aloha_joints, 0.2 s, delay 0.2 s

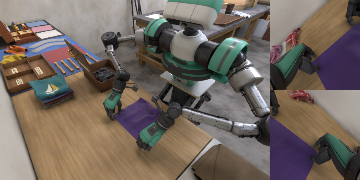R joints 84 54 -95 124 42 -64 74, 464 -98 16, -5 8 -100, 99 15 -4, 20, tips 14 23 124, 15 71 125, 7 44 74, -10 40 66, -21 39 59. L joints 58 59 -67 127 38 -66 61, 457 124 15, -3 -10 -99, -98 18 1, 20, tips 15 -22 124, 15 -71 125, 7 -44 74, -10 -40 66, -22 -39 59. Torso joints 224. Base. Camera 749 384 641, -51 -59 -63, -75 66 0
[1.004, 1.029, -1.178, 2.208, 0.667, -1.151, 1.059, 0.21, 0.015, -0.022, 0.124, 0.015, -0.071, 0.125, 0.007, -0.044, 0.074, -0.010, -0.040, 0.066, -0.022, -0.039, 0.059, 1.470, 0.943, -1.654, 2.157, 0.729, -1.110, 1.294, 0.21, 0.014, 0.023, 0.124, 0.015, 0.071, 0.125, 0.007, 0.044, 0.074, -0.010, 0.040, 0.066, -0.021, 0.039, 0.059, 0.224, 0.000, 0.000, 0.000]

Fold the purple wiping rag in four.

[0.998, 1.028, -1.181, 2.204, 0.660, -1.145, 1.060, 0.21, 0.016, -0.022, 0.124, 0.015, -0.070, 0.125, 0.006, -0.044, 0.074, -0.010, -0.041, 0.066, -0.021, -0.039, 0.059, 1.460, 0.938, -1.657, 2.151, 0.714, -1.104, 1.300, 0.21, 0.015, 0.022, 0.124, 0.015, 0.072, 0.125, 0.007, 0.044, 0.074, -0.010, 0.040, 0.066, -0.021, 0.039, 0.059, 0.224, 0.000, 0.000, 0.000]
